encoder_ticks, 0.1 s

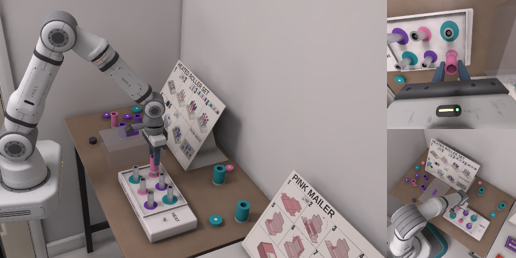R joints 2 20 120 0 40 -17, 504 -13 117, 1 0 -100, -25 97 0, 30. Torso joints 524. Base. Camera 349 -1252 1085, 19 81 -56, 98 -19 5
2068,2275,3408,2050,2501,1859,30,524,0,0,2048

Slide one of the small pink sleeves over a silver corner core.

2066,2297,3411,2045,2481,1864,1,524,0,0,2048
